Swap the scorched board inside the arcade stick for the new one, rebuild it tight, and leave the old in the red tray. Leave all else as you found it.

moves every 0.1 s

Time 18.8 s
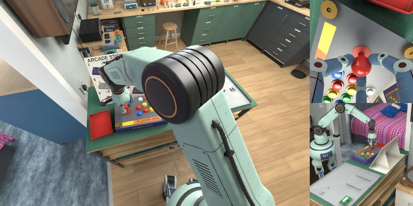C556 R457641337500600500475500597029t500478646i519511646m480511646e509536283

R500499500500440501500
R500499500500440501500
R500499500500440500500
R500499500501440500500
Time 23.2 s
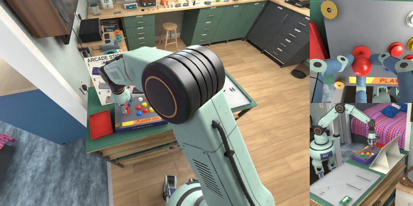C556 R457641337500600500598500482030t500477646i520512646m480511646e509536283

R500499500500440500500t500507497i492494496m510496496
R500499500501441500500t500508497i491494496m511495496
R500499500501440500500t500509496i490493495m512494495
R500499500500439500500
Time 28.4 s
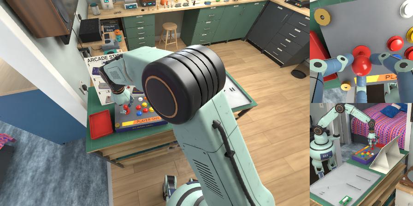C556 R457641337500600500593500462031t500477646i520512646m479512646e509536283

R500500500500442500500m510495496
R500500500500441500500t500507497i491494496m511495496
R500500500500440501500t500508497m512494495
R500499500500439501500i490493495
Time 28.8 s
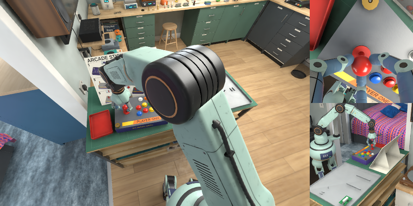C556 R457641337500600500588500548029t500478646i520512646m480511646e509536283

R500499500500441500500t500508497
R500500500500440500500
R500500500500440500500
R500499500500441500500
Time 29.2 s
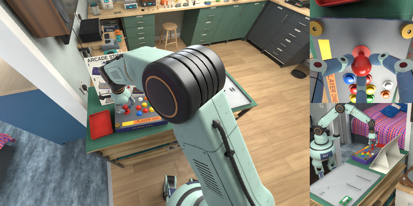C556 R457641337500600500518500598029t500478646i520511646m481511646e509536283

R500499500500440501500
R500499500500440501500
R500499500501440500500
R500500500501440500500
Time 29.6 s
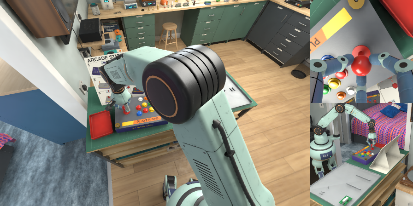C556 R457641337500600500434500575029t500478646i520511646m481511646e509536283

R500500500500440500500
R500499500500440500500
R500499500500440500500
R500499500500439500500
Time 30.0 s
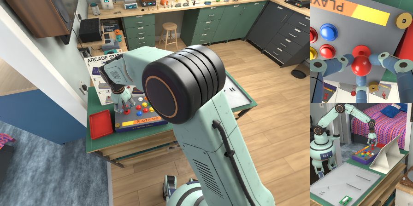C556 R457641337500600500400500496029t500478646i520511646m481511646e509536283

R500499500500440500500
R500500500500441500500
R500500500500440501500
R500499500500440501500t500506497i492495496m509496496
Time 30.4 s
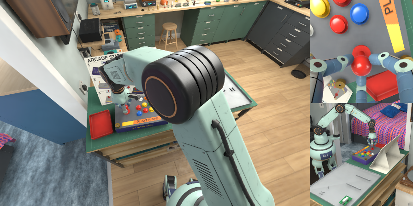C556 R457641337500600500441500420029t500478646i520511646m481511646e509536283

R500499500501440500500t500502499i497498499m503498499
R500499500501449500500t500499500i501501500m499500500
R500500500500490500500t500497500i503501500m497502500
R500500500500534500500t500495500i504502500m496503500
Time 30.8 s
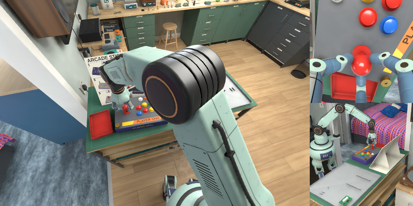C556 R457640337500600500495500400033t500476646i521512646m479512646e509536283

R500500500500555500500t500494500i505503500m495503500
R500500500500559500500
R500500500500561500500
R500500500499561500500
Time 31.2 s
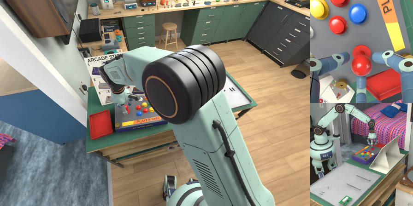C556 R457640337500600500422500438044t500470646i526515646m474515646e509536283

R500500500499560500500
R500500500500560500500
R500500500500559500500
R500500500499560500500
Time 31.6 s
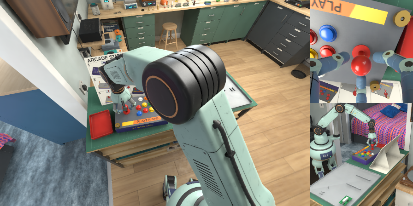C556 R457640337500600500403500522044t500470646i526515646m474515646e509536283

R500500500499560500500
R500500500500560500500
R500500500500559500500
R500500500500560500500
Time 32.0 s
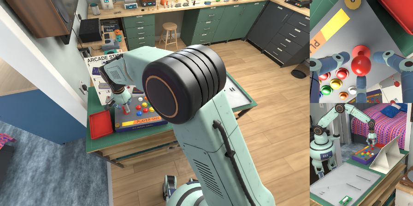C556 R457640337500600500457500590044t500470646i526515646m474515646e509536283

R500500500499560500500
R500500500499560500500
R500500500500560500500
R500500500500560500500
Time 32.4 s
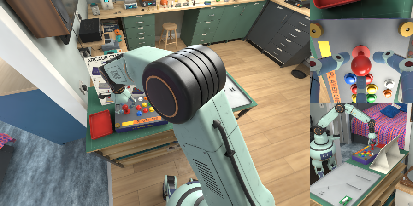C556 R457640337500600500544500590044t500470646i526515646m474515646e509536283

R500500500500560500500
R500500500500560500500
R500500500500559500500
R500500500499560500500t500505500i496498500m504498500
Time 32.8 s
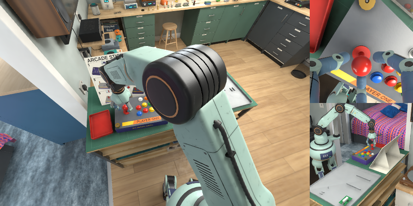C556 R457640337500600501597500523044t500470646i526515646m474515646e510536283

R500500500499560500500t500510500i492495500
R500500500500556499500t500504500m504498500
R500500500500535499500t500504500i496498500m504498500
R500500500500512500500t500499500i500501500m504497500
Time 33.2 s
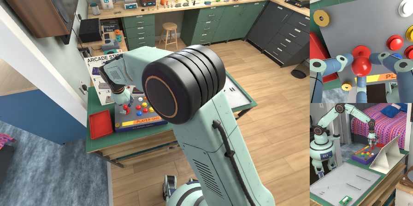C556 R457640337500600500587500450033t500476646i521511647m478513647e509536283

Ri499500500m500499500
Rt500503499i494497498m504497498
Rt500508497i490494496m508495496
R500500500500496500500t500504499i494497498m505497498
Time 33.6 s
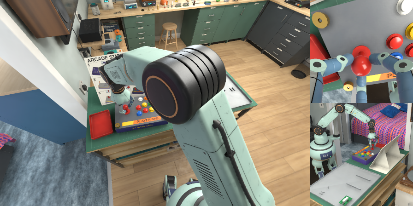C556 R457640337500600500586500449030t500477646i520511646m480512646e509536283

R500500499500475500500t500504498i493496497m506497497
R500500499500453500500t500505498i492495496m507496497
R499500500500442500500t500506498i491494496m509496497
R500499500500440500500t500507497i490494495m510495496
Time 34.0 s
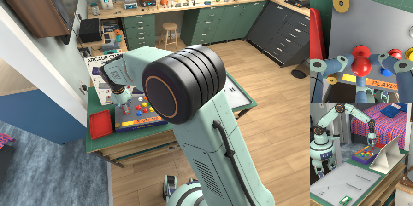C556 R457641337500600500600500504029t500477646i519511646m479511646e509536283

R500499500500440501500t500508497i489493495m511495495
R500499500500440501500i489492495m512494495
R500499500501440500500
R500499500501440500500m512495495
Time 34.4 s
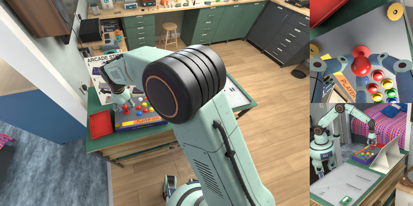C556 R457640337500600500559500581029t500477646i519511646m480511646e509536283

R500499500500440500500t500509497
R500499500500440500500
R500499500500440500500
R500499500500440500500
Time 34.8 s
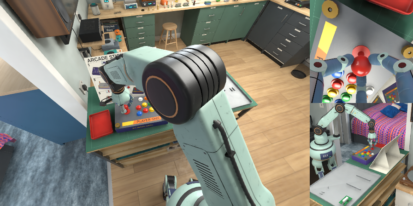C556 R457640337500600500473500596029t500478646i519511646m480512646e509536283

R500500500500440500500
R500500500500441500500
R500499500500441500500
R500499500500440500500
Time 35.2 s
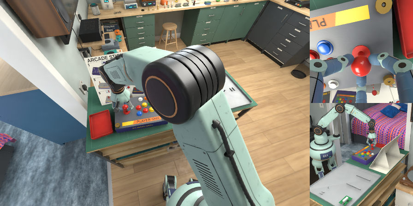C556 R457640337500600500408500540029t500478646i519511646m480512646e509536283

R500500500500439500500
R500500500501440501500
R500499500501440501500
R500499500500440500500
